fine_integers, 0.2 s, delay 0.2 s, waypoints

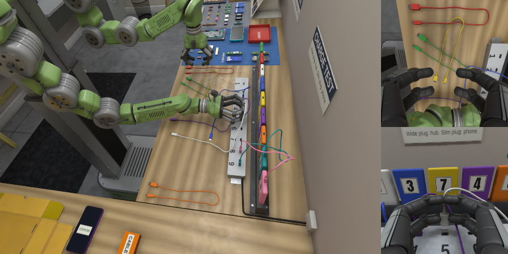R 736 -45 89, 100 -1 -5, -1 -100 -1, 0, tips 19 -7 130, 18 6 131, -18 13 130, -18 -14 130. L 524 155 158, 0 1 -100, 100 -1 0, 36, tips 19 26 131, 18 -26 131, -18 -26 131, -18 26 131. Base. Camera 714 -647 756, -21 58 -78, 98 17 -14
73625,-4509,8914,-22761,158,-21635,0,1866,-661,13020,1842,574,13069,-1842,1326,12954,-1842,-1384,12951,52445,15469,15828,-22308,-22054,-120,3600,1881,2596,13087,1842,-2604,13073,-1842,-2560,13060,-1842,2551,13060,0,0,0

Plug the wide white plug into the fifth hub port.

73846,-4441,7231,-22898,211,-21505,0,1854,1473,11147,1842,-2630,9975,-1842,-1773,10374,-1842,1721,10374,52428,15447,15840,-22301,-22047,-130,3595,1883,2579,13081,1842,-2637,13026,-1842,-2587,13071,-1842,2579,13071,-8,-10,0
